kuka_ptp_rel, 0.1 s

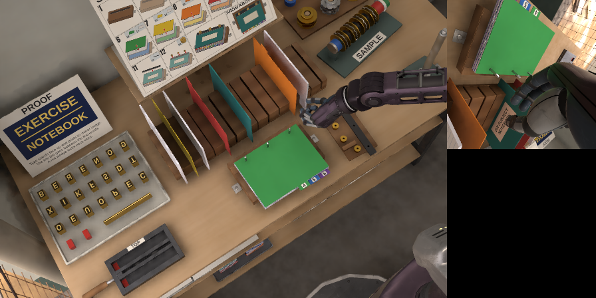R joints 94 65 -111 107 94 -28 -107, 543 -209 175, 86 5 -50, -33 80 -49, 13, tips 13 27 105, 20 52 105, 5 53 105, -8 34 55, -18 32 50. Torso joints 689. Base. Camera 140 264 1413, 34 -18 -92, -64 -76 -9

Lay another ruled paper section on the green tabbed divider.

PTP_REL {A1 -0.39, A2 -0.74, A3 1.74, A4 -3.18, A5 5.02, A6 -1.64, A7 -1.15}
GRIP(13.5)
